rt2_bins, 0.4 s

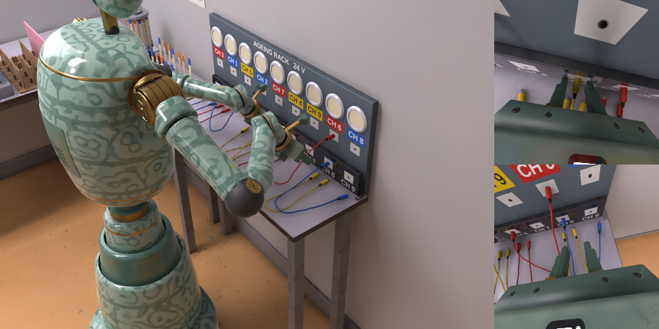R 450 -321 155, 63 -1 -77, -2 -100 0, 28. L 568 -3 59, 63 0 -78, -1 -100 -1, 33. Base. Camera -422 -1339 1149, 44 67 -60, 81 -58 -5

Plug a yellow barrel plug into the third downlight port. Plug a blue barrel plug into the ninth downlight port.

0 132 123 124 128 128 128 178 121 129 134 128 128 135 178 128 128 128
